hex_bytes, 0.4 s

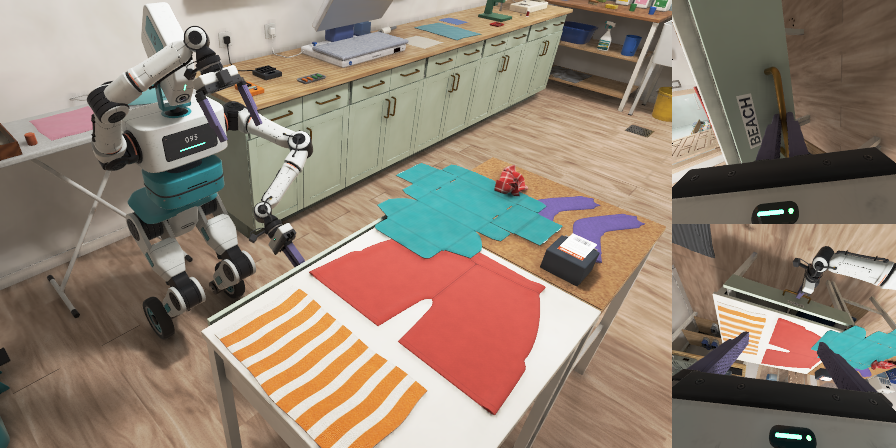R -252 569 1228, 43 85 -31, 58 0 81, 128. L -68 1063 1183, 61 50 -61, -36 86 36, 12. Base. Camera 1099, 2 59 81, 100 -3 0

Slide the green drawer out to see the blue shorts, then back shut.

8008008008008008000007FE70A9AB800800800FFF800800800
